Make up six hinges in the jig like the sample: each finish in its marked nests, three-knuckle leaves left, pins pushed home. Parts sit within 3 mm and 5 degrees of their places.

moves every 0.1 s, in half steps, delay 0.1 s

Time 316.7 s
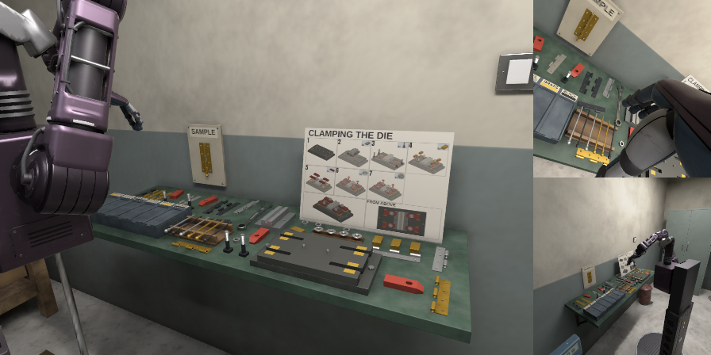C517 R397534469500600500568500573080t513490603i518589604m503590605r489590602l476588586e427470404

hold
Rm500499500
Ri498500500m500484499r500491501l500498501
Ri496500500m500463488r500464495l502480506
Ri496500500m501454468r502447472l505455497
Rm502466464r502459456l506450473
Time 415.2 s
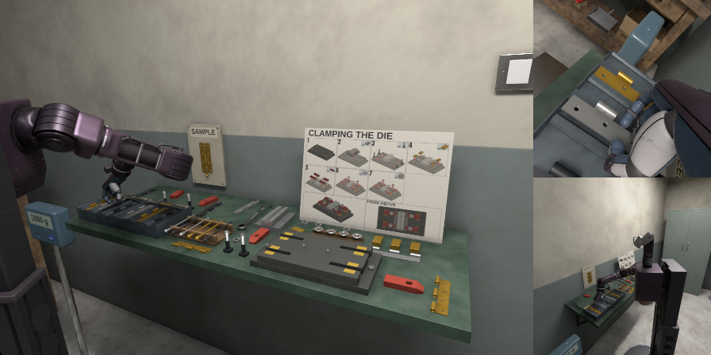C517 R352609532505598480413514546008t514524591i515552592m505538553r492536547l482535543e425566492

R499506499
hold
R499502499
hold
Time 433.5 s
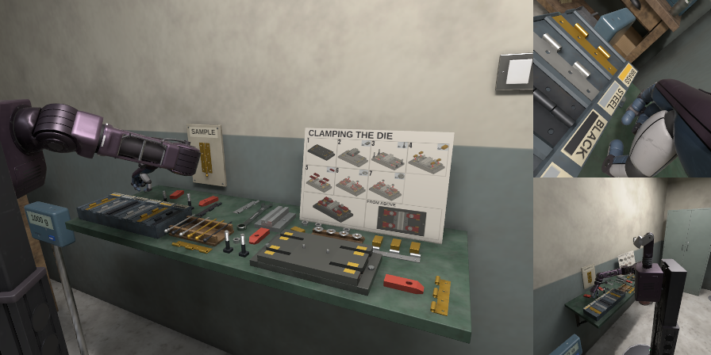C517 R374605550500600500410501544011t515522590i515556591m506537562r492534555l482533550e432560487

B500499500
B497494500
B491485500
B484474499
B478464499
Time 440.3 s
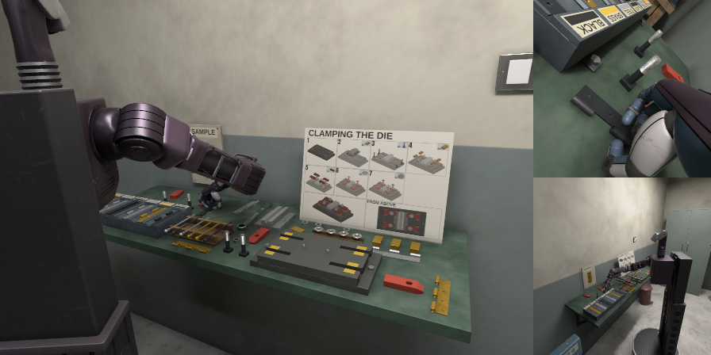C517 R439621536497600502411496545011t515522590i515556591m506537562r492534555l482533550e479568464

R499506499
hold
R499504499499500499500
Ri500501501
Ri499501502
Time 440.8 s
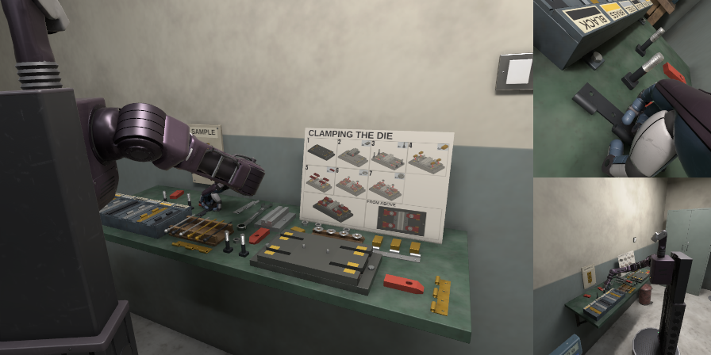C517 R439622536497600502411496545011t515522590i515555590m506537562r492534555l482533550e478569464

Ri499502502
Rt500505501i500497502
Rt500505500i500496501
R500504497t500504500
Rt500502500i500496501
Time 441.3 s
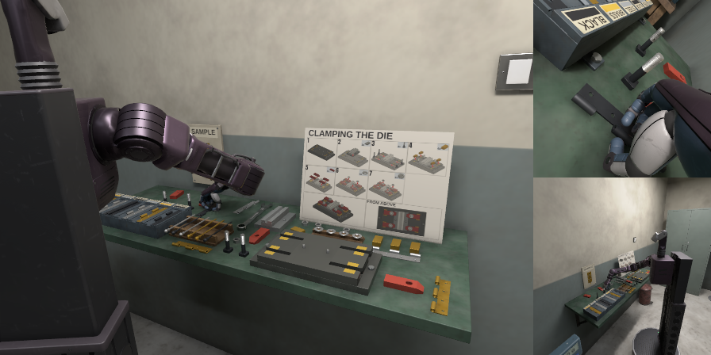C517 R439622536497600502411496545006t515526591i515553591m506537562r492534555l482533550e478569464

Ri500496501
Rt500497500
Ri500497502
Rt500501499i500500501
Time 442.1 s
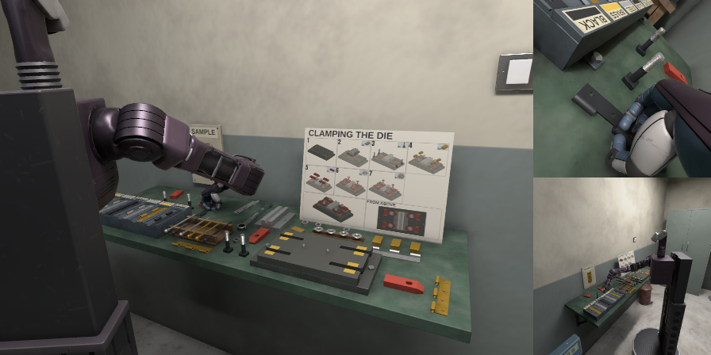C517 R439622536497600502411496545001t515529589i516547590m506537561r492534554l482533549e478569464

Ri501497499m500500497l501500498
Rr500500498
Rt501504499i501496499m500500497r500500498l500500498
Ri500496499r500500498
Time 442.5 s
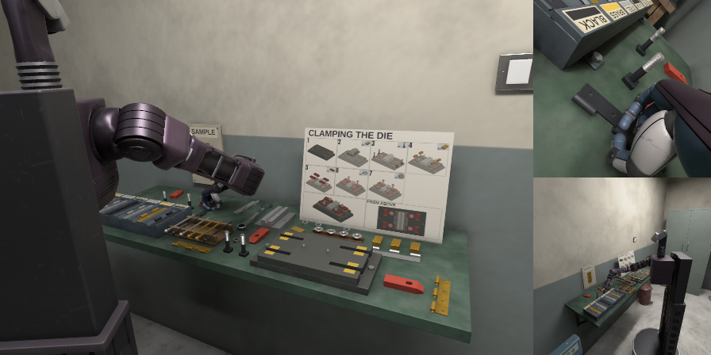C517 R439622536497600502411496545000t514529590i516547590m506537557r492533551l483533546e478569464

Rm500500498r500500498l500500498
hold
R500500497m500501498r500501499l500501499
R500498497
R499494499
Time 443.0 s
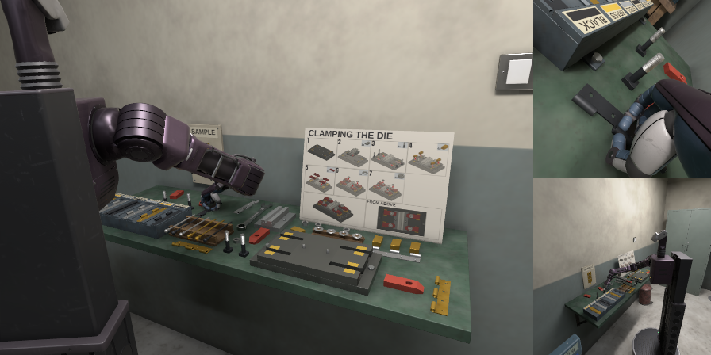C517 R439622536497600502411497545000t515529590i516547591m506538553r492534548l482534544e478569464

R499488499r499501499l500501499
R499480499
R499474499t500505498i501495498
R499466499e513482501
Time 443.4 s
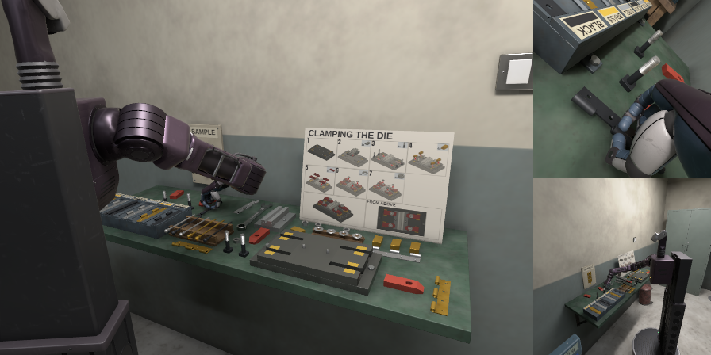C517 R439620536497600501411497545000t515529590i516547591m506538553r491535547l482535543e479568464

R499456499e516478501
R499438499r500501499e520470502
R493426493
R469436469499500501500
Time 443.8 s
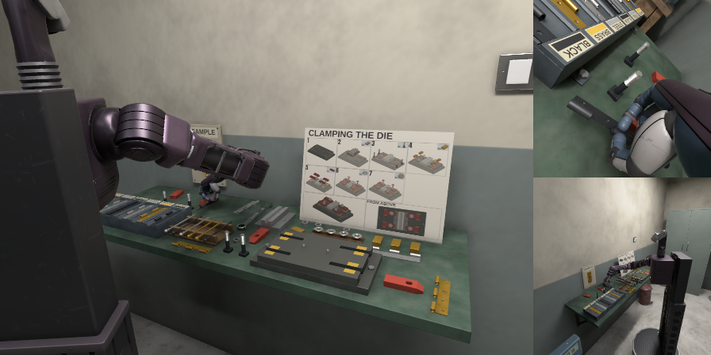C517 R439611536497600502411497545000t514530590i516547592m506538553r491535547l482535543e481564464

R442456442497500503500
R426478421496500504500
R418492414495502506500
R417498413493502507500
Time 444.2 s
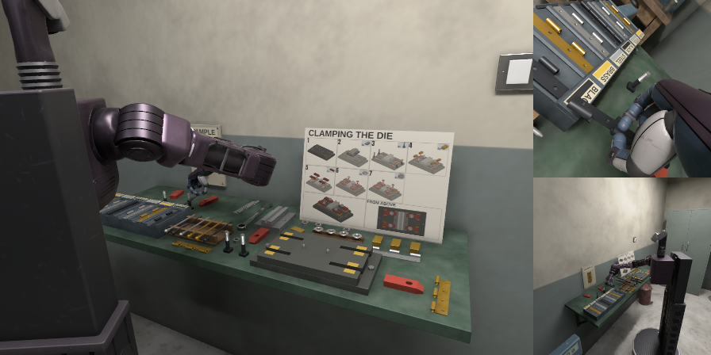C517 R429603525496600500411496545000t514530590i516547592m506538553r491536547l482535543e486562461

R417500416493502507500
R422500420493500507500
R430500428493500507500i501494496r500501500
R441502440495500506500
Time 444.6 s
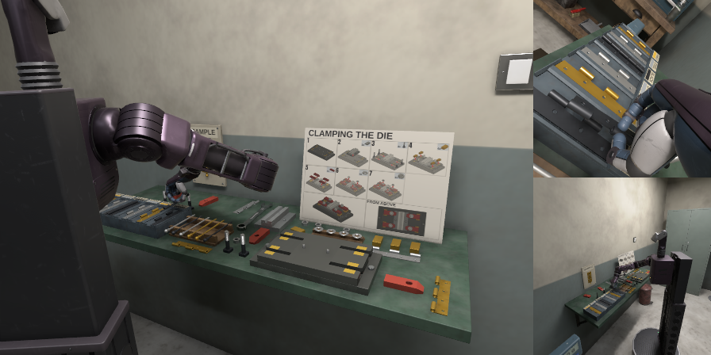C517 R414603509491600496412494547000t514530590i516547592m506538553r491536547l482535543e487565457

R457504455
R473512473
R488518489499500501500
R496516496
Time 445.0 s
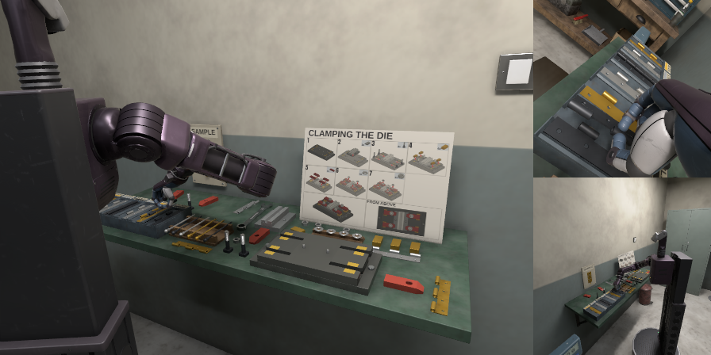C517 R407604502489599494412493547000t514530590i516547592m506538553r492536547l482535543e486568456

hold
hold
hold
R497504500497506500500
R497508500497510500500
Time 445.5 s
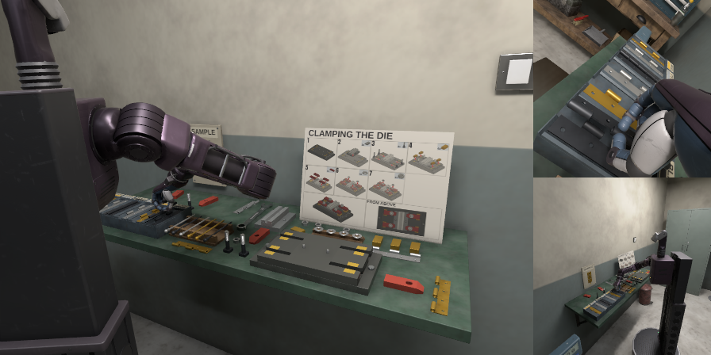C517 R407606501489599494412493547000t514530590i516547592m506538553r492536547l482535543e486569455

R496512499
R496514499
hold
R499504499500500500500
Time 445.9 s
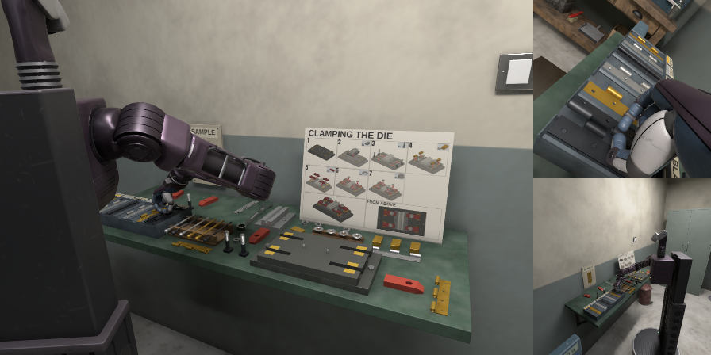C517 R406608501488599493414494551000t514530590i516547592m506538553r492536547l482535543e485570455

hold
hold
R500500500t501504499
R500502500
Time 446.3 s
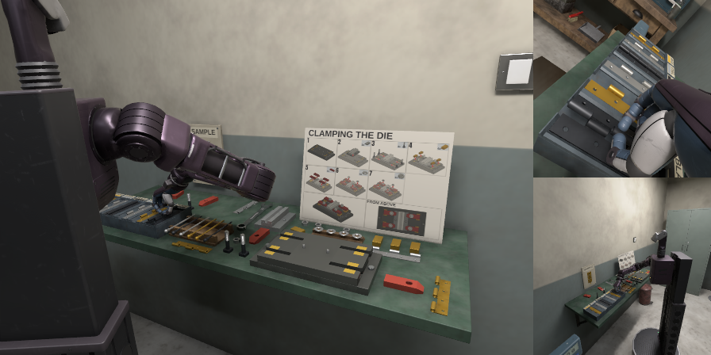C517 R406609501488599493414494551000t514530590i516546592m506538553r492536547l482535543e485570455

R500506500
R499506499
R499506499
R499506499
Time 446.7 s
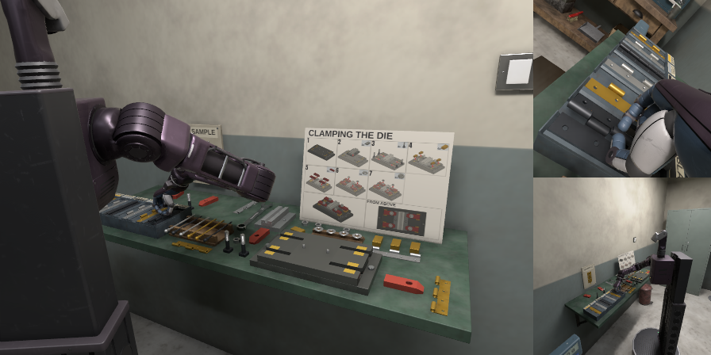C517 R406610501488599493414493551000t515529591i516546591m506538553r492536547l482535543e485570454

hold
hold
R499500499
hold
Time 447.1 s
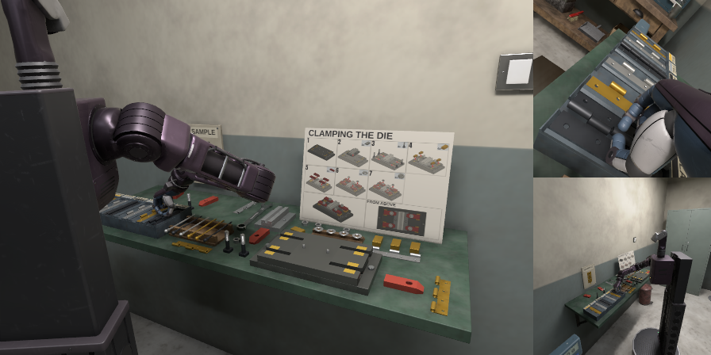C517 R407610501488599493414494551000t515529591i516546591m506538553r492536547l482535543e485571454

hold
hold
R499502499
R499506499
R499508499
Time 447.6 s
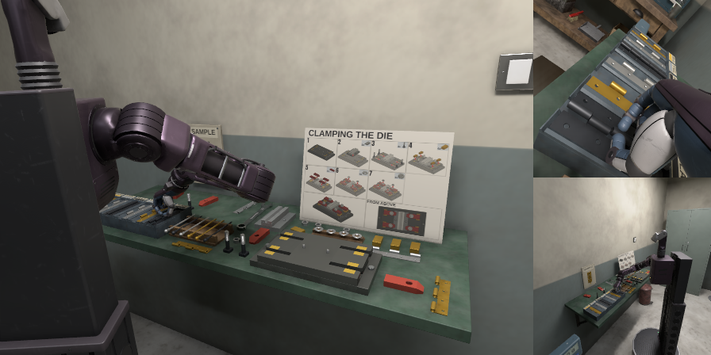C517 R407611501488599493414494551000t515529591i516546591m506538553r492536547l482535543e485571454

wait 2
Rt500504499i501496498
Rt500501499i500499499
Rt500499500i500501500
Rt500496500i499503500
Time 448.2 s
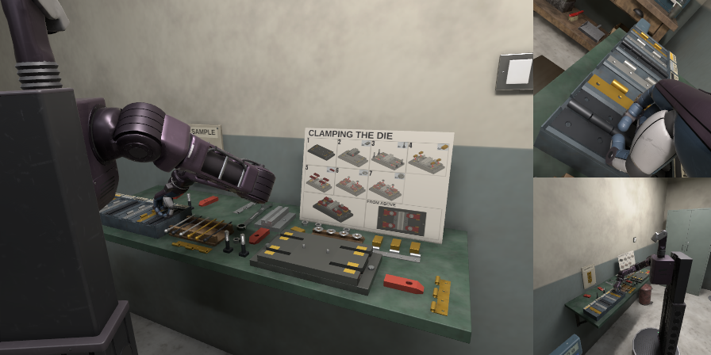C517 R407611501488599493414494551001t515529591i516546591m506538553r492536547l482535543e485571454

R497502500t500494501i499505500
Rt500491501i499509500m500499504r500499504l500499503
Rt499491501m500500505r500499503
Rt499493500m500500505r500498505l500498505
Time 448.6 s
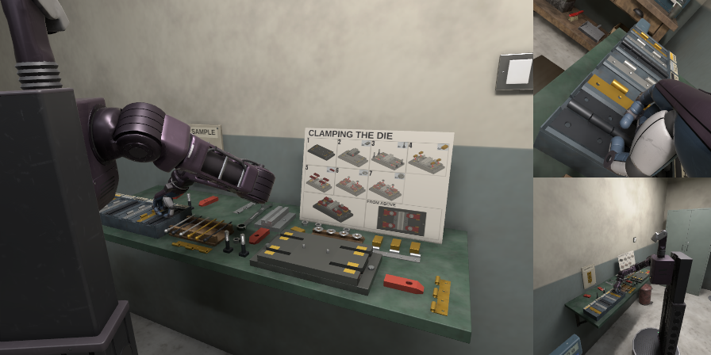C517 R406611501488599493414494551007t515525590i515552591m506537554r492536548l482535544e485571454

Rt499495500m500500505r500500503l500500503
R501498499r500501503l500500502
R501494499t499498500m500499503r500500502l500500501
R503488500
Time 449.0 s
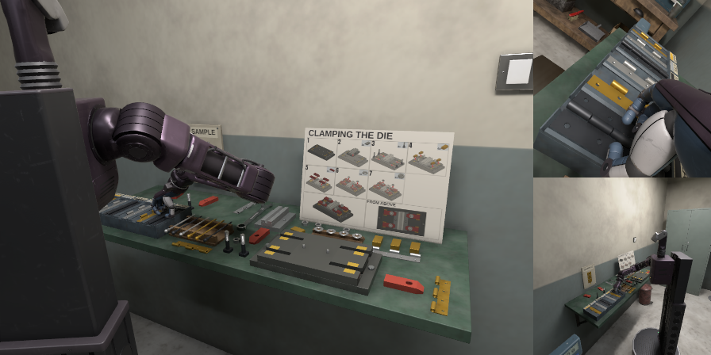C517 R406611501489599493414494551015t514519590i514556591m506537560r492535553l482534548e485571454

R507482504t500503501l501500501
R517482511t501504501r500500501
R529484516500502500500t501504500
R548486525501502499500r500499501l500500501
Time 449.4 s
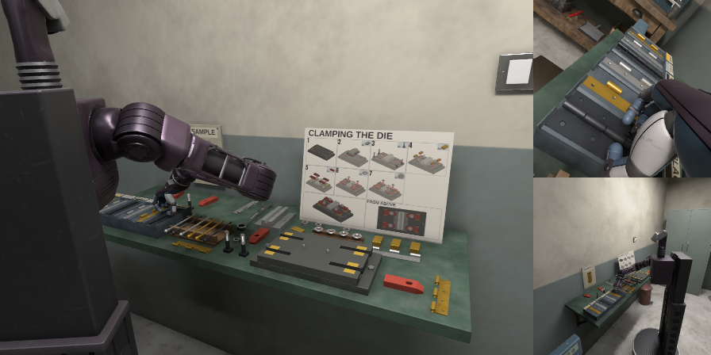C517 R408609502488599493414494551013t514520591i514556591m506536562r492535554l482533549e486569454

R567488534503502497500
R584492545503502497500l500499501
R598496552504502496500
R604498555504502496500
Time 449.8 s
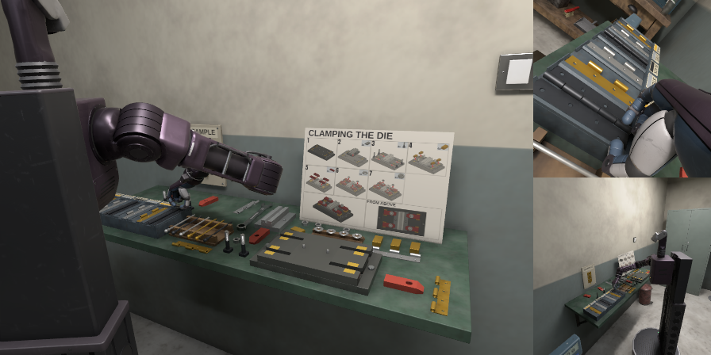C517 R420607509489599494415494552011t515523590i514556591m506536562r492534555l482533550e491565453

R604498555505502494500
R604500555504502496500
R606500556504502496500
R606500556504502496500
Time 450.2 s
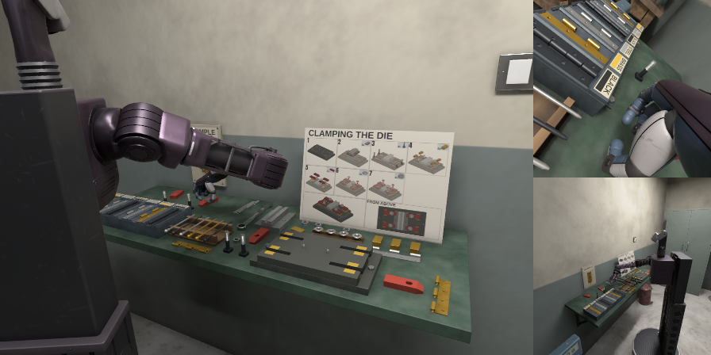C517 R440606520492600497415495553011t515523590i514556591m506536562r492534555l482532550e494561452

R604502555505504494500
R597508551504504493500
R590512547504502493500
R571518538503502494500
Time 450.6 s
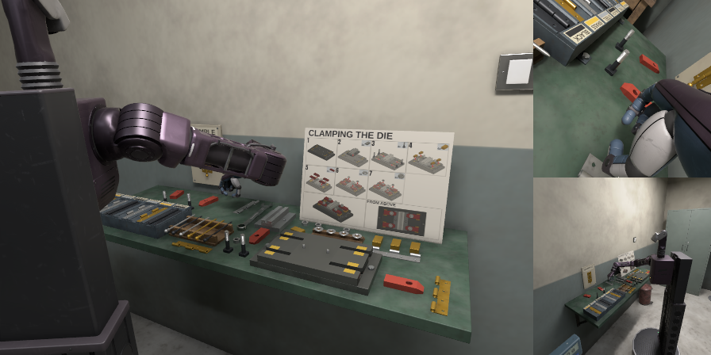C517 R461607531494600500416495555011t515523590i514556591m506536562r492534555l482532550e492560455

R552522529
R529526516503502497500
R514524508503500497500
R506516500
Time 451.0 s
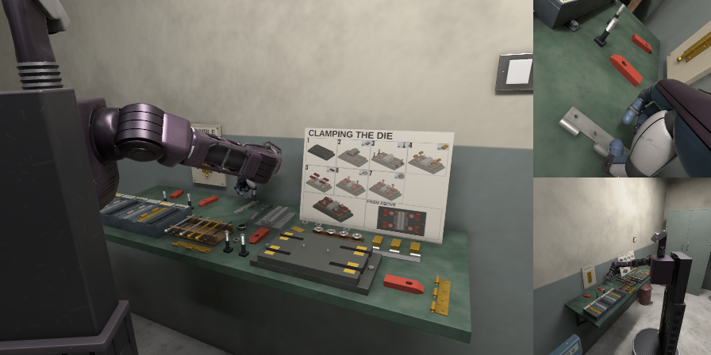C517 R472611537496600501417496555011t515523590i514556591m506536562r492534555l482532550e487560461

hold
hold
hold
R499506499
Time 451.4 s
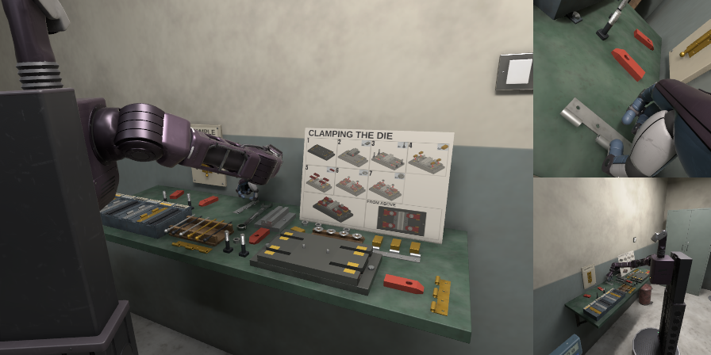C517 R473613537497600502417496555011t515523590i514556591m506536562r492534555l482532550e486561462

R499514499
R499522499
R499526499
R499526499
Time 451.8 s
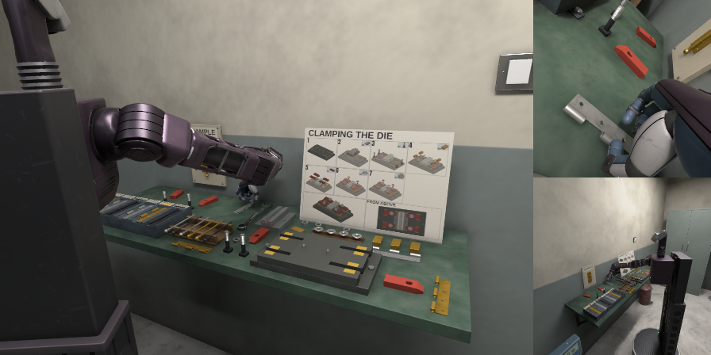C517 R473617538497600502417496555011t515523590i514556591m506536562r492534555l482532550e485562462

R499524499
R499518499
R499512499
R499508499
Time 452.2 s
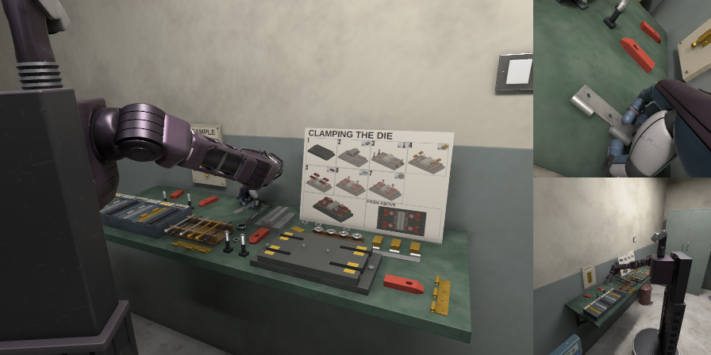C517 R473621538497600502417496555011t515523590i514556591m506536562r492534555l482532550e483563463

R499506499
R499504499
Ri500500501
hold
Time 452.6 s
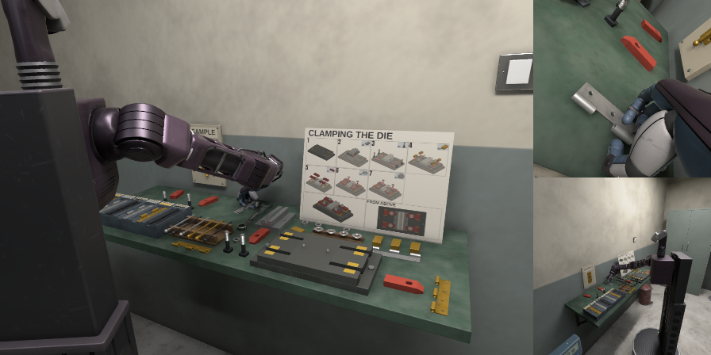C517 R473622538497600502417496555011t515523590i515556590m506536562r492534555l482532550e482564464

hold
Rt500505500i500496501
hold
Ri500496501
Ri500496501
Rt500501500i500496501
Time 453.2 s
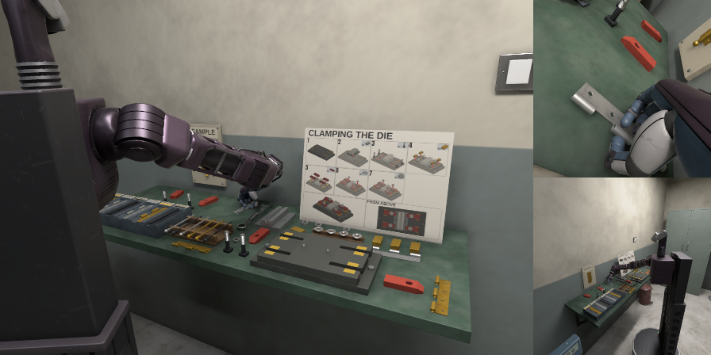C517 R473622538497600502417496555004t515527590i515552591m506536562r492534555l482532550e482564464

Rt500497500i500497501
Ri500496501
Rt500501500i500500501
Rt500505498i500499499m500500499r500500499l500501498
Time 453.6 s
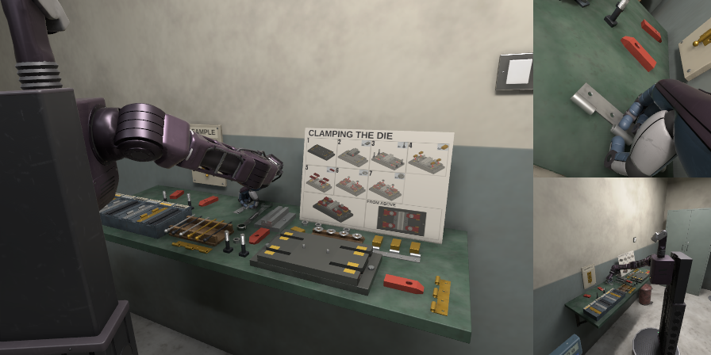C517 R473622538497600502417496555003t515526590i516547591m506536562r492534555l482532550e482564464

Rt500506498i500499499m500500497r500500497l501500498
Rl501500498
Ri501497499m500500497r500500498l501500498
Rt501504499m500500497r500500498l501500498
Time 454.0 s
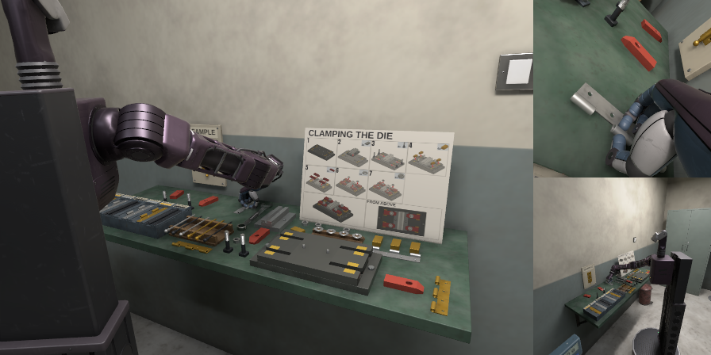C517 R473622538497600502417496555000t515529590i516547590m506536559r492534553l483533548e482564464

Rr500500498l500500498
Rm500500497r500500498l500500498
Ri500496499r500500498l500500498
hold
Rm500501498r500501498l500501498
R498498496
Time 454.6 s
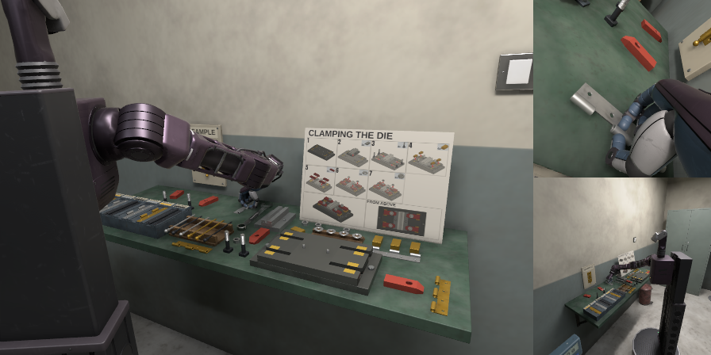C517 R473622538497600502417496555000t515529590i516546590m506537555r492533549l482533545e482564464

R498496496
R499490499
R499486499t500505498i501495498r499501499l500501499
R499478499
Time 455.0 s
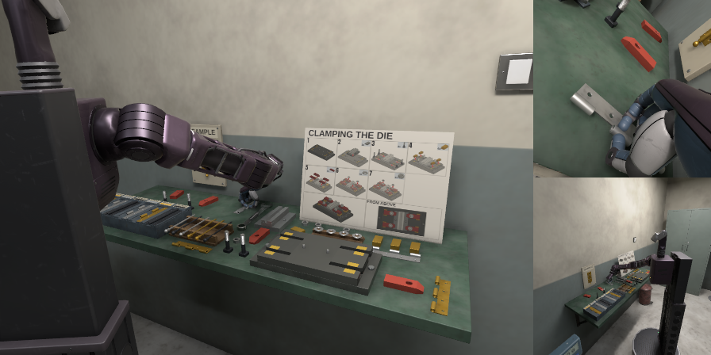C517 R473621538497600502417496555001t515529590i516546591m506537553r492534548l482534543e483564463

R497472497e515484492
R494458497
R490446499
R477428498
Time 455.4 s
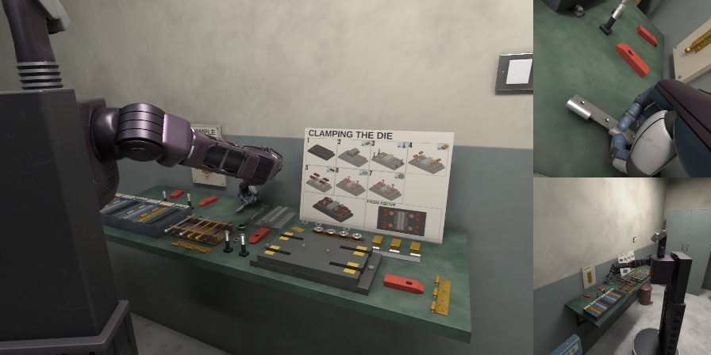C517 R473615538497600502417497555000t515529590i516546592m506537553r491535547l482535543e485561462

R459416498
R433416496499498501500
R408430497497498503500
R387454496497496503500
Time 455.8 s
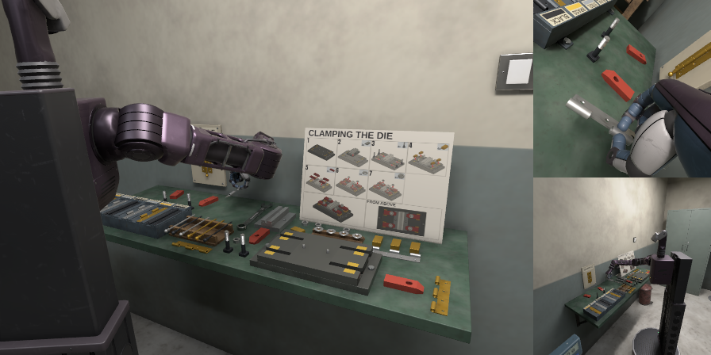C517 R464601537497600501416497555000t515529590i516546592m506537553r491535547l482535543e490557460

R378474497
R374488495499496504500e477508522
R375496494
R377500495499498504500
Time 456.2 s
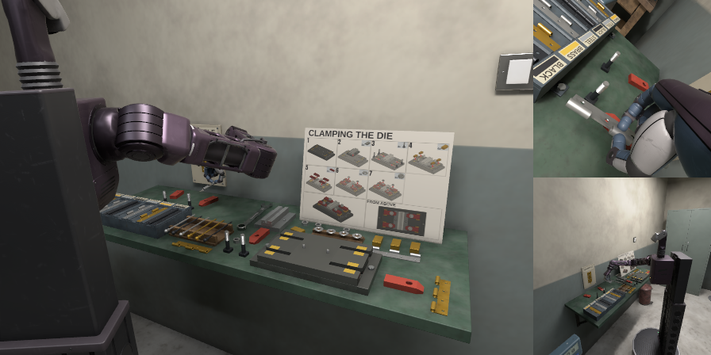C517 R441596536495600500415496553000t515529590i516546592m506537553r491535547l482535543e487557463

R374498495497498503500
R374498495
R374500495499496501500
R374500495500496503500
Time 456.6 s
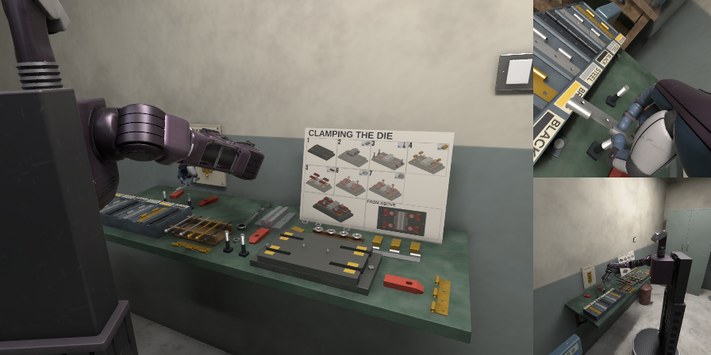C517 R418596536494600498415496552000t515529590i516546592m506537553r491535547l482535543e478560470

R374498495
R374498495500498503500
R375500494497498503500t501504499i501494496m500500499r500501499e422504537
R375500494497498503500e418500536
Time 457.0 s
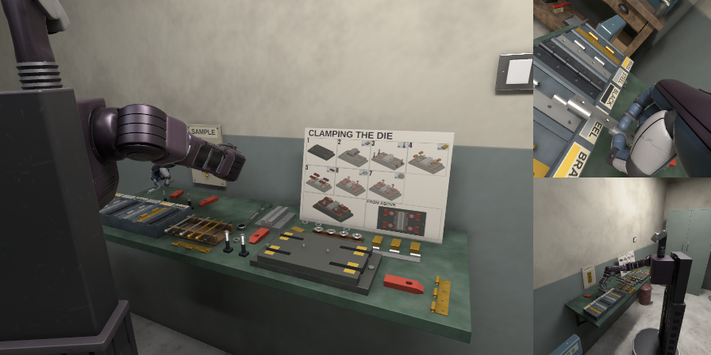C517 R394596535492600497414495550000t515529590i516546592m506537553r491535547l482535543e465563477

R377498495499498501500
R377500495500498503500
R377504495500498503500
R382514495500498503500
